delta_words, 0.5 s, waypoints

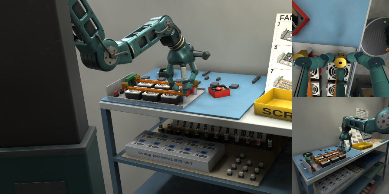R 80 493 1385, 0 100 0, -84 0 -55, 33, tips 0 -24 152, 21 12 152, -21 12 152. Base. Camera 1444, -4 35 94, 99 11 0

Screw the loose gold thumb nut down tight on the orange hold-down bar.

R near 1 cw 1 tipleft 1 close 9t500505500i496498500m504497500
